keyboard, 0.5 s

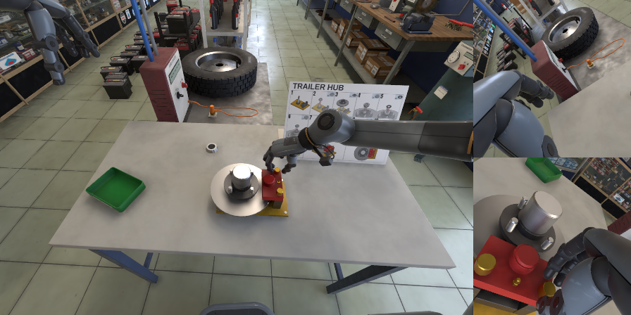R 137 510 397, 0 100 0, -96 0 28, 23, tips 17 27 124, 25 66 124, 6 66 124, -13 40 66. L -314 165 389, 0 100 0, 4 0 -100, 96, tips 17 13 122, 29 -106 123, 6 -107 125, -18 -107 121. Head -2 49. Camera 1481, 0 75 66, 100 0 0

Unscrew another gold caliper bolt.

R> f4 x1 thumb 0 2 0 index 0 -1 0 middle 0 -1 0
